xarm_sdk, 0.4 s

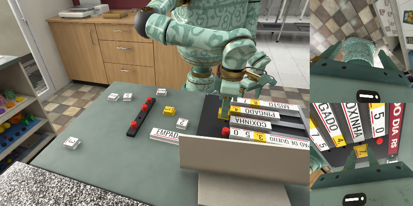R 529 -314 923, 1 0 -100, 71 -71 0, 33. L 345 44 734, 0 0 -100, 0 -100 0, 110. Base. Camera 880 -706 1312, -75 31 -58, 42 91 -6
right.set_servo_cartesian([528.9, -313.6, 923.4, 179.7, -0.3, 45.0])
right.set_gripper_position(253)
left.set_servo_cartesian([345.3, 44.1, 733.5, -180.0, 0.1, 0.0])
left.set_gripper_position(850)
base.move(0.0, 0.0, 0.0)

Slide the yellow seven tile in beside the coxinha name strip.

right.set_servo_cartesian([530.0, -311.4, 901.5, 179.8, 0.2, 45.4])
right.set_gripper_position(0)
left.set_servo_cartesian([345.3, 44.1, 733.5, -180.0, 0.0, 0.0])
base.move(0.0, 0.1, 0.0)
